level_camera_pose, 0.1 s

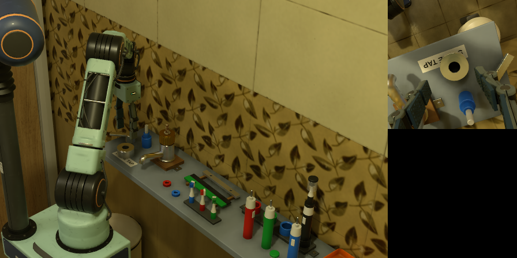R -194 1074 1845, 0 100 0, -59 0 81, 74. Base. Camera 1181, 2 50 86, 100 -3 0
R452769711500600500441500581074 B500500500

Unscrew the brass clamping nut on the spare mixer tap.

R455759710500600500477500597067
